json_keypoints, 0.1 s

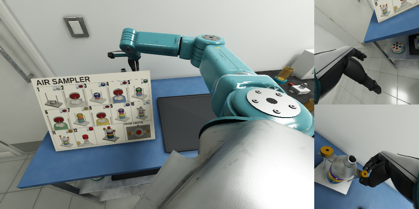R 574 -465 1001, -1 -1 -100, 63 -77 0, 26, tips 14 26 124, 21 66 125, 5 67 125. L 364 196 892, -6 0 -100, -100 0 6, 96, tips 15 12 123, 21 -106 124, 4 -106 125. Base. Head -53 46. Camera 118 -64 1360, 42 -55 -72, -80 -61 0
{"right": {"points": [574.8, -463.7, 1120.7, 559.2, -446.9, 1000.7, 588.0, -482.1, 1000.6], "thumb": [13.6, 25.9, 124.3], "index": [21.2, 65.9, 125.2], "middle": [4.5, 66.9, 125.2]}, "left": {"points": [371.4, 195.7, 1012.0, 306.3, 195.8, 895.7, 422.1, 195.7, 888.7], "thumb": [15.1, 12.0, 123.1], "index": [21.2, -105.7, 124.2], "middle": [4.1, -106.2, 125.3]}, "base": [0.0, 0.0, 0.000], "head": [-0.919, 0.801]}

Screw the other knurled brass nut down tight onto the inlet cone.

{"right": {"points": [573.6, -463.8, 1120.8, 552.4, -454.0, 1000.9, 594.0, -474.0, 1000.8], "thumb": [14.1, 25.9, 124.3], "index": [21.2, 66.8, 125.2], "middle": [4.6, 67.9, 125.2]}, "left": {"points": [371.5, 195.6, 1012.0, 306.4, 195.8, 895.7, 422.2, 195.8, 888.7]}, "base": [0.1, 0.1, 0.000]}
